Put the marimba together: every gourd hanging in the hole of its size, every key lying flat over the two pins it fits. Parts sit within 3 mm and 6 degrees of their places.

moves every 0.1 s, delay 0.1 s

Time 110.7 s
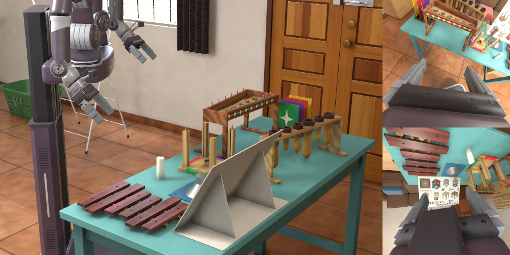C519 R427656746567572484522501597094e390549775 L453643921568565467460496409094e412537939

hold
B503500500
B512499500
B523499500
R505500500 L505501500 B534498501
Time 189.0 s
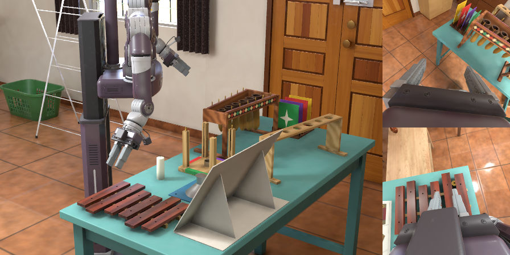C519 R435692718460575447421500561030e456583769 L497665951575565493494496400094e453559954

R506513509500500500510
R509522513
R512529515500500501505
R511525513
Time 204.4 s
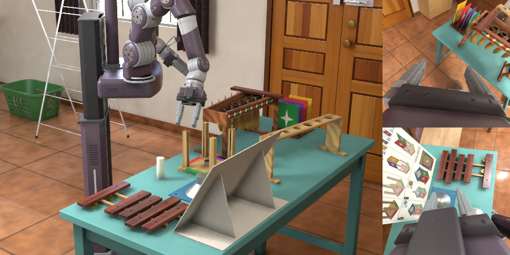C519 R496662740480578440405500532048e485556798 L498665951575565493494496400094e453559954

R474504451497511501500
R474507452497511501500
R475514454498511501500
R476521457498511501500
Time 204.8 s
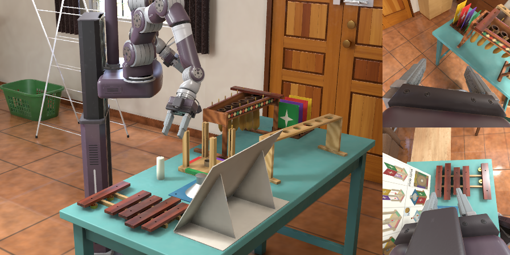C519 R485665719468575442412499547048e482562784 L498665951575565493494496400094e453559954

R479530462498509501500
R483538469498507501500
R487545478498505501500
R492550485498503500500
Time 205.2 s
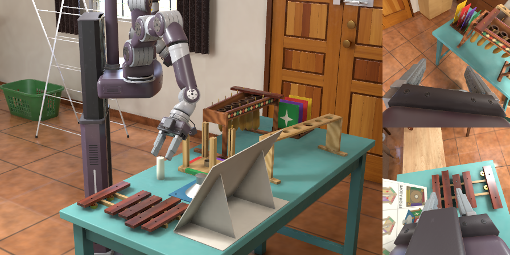C519 R476680703460574446419499559048e481578770 L497665951575565493494496400094e453559954

R496552493
R498551499
R499542501
R500530501
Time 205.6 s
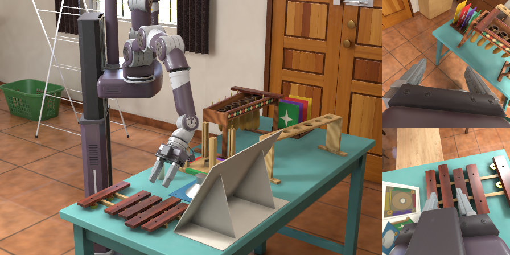C519 R474702700458574447420499561048e483598762 L498665951575565493494496400094e453559954

R501516501
R501505501
hold
hold
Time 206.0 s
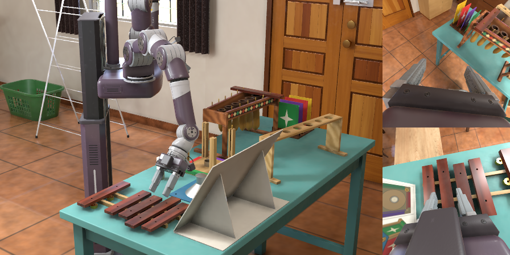C519 R475708700459573446420499560048e483606761 L498665951575565493494496400094e453559954

hold
hold
R500499502
R500499503
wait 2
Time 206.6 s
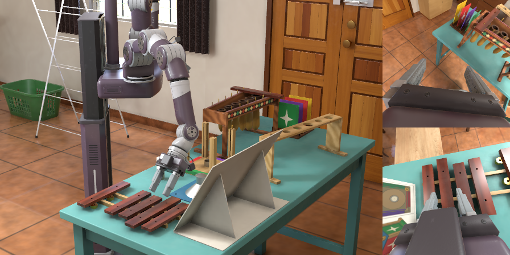C519 R475708700459573446420499560048e483605761 L498665951575565493494496400094e453559954

R498504497500501500500
R495510492
R492515488499500500500
R491518487
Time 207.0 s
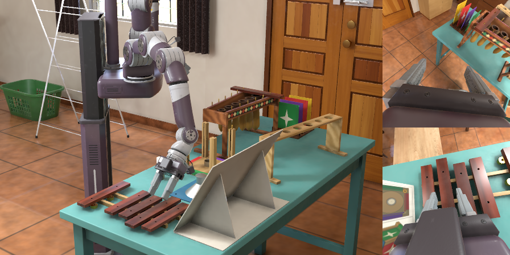C519 R473712698458573446421499561048e483608760 L498665951575565493494496400094e453559954

R492518489
R495517492
R496515495
R497512497
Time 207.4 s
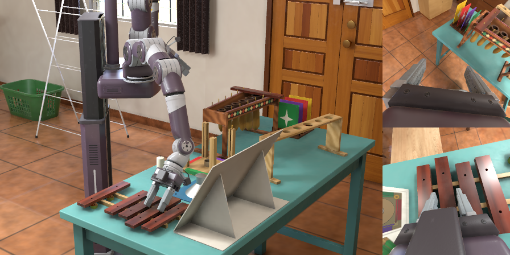C519 R470720693458573446421499561048e480618758 L497665951575565493494496400094e453559954

R498506499
hold
hold
R500499501500500500482
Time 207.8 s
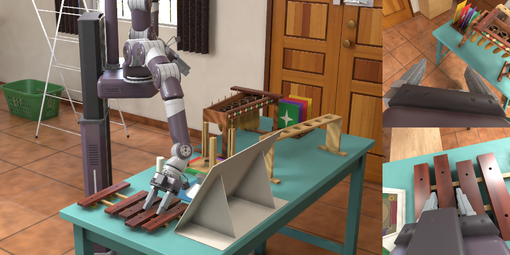C519 R470723692458573446420500561048e479622758 L498665951575565493494496400094e453559954

hold
hold
hold
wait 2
R500488501
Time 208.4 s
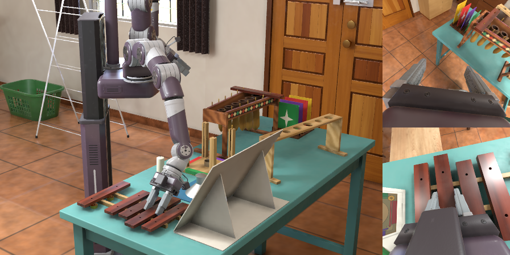C519 R470723693458573446420500561039e479622758 L497665951575565493494496400094e453559954

R500476501
R500463501
R499453501500501500500
R499446501
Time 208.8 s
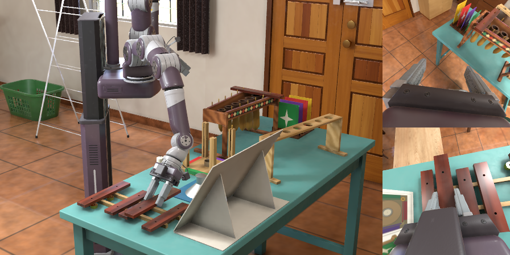C519 R470711692459573445420500560039e479613758 L498665951575565493495496400094e453559954

R499445502
R501445504500500500500
R503445508500499500500
R507447516501497500500
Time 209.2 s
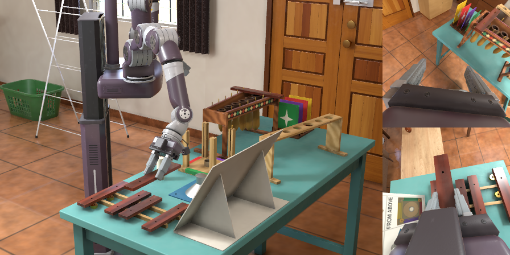C519 R470688694460573445420501560039e478592761 L498665951575565493495496400094e453559954

R511451523501495500500
R516459532501493500500
R519468539502492500500
R522476544502491500500
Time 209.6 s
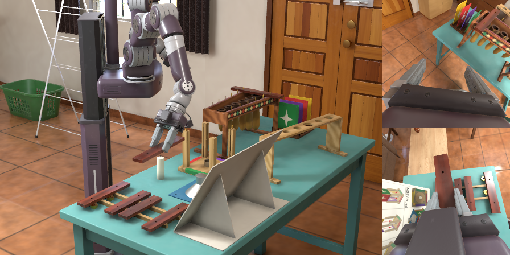C519 R476669705466574442415501552039e478572772 L497665951575565493495496400094e453559954

R524484547502490500500
R525491549502489500500
R525496550502488500500
R525499549502488500500
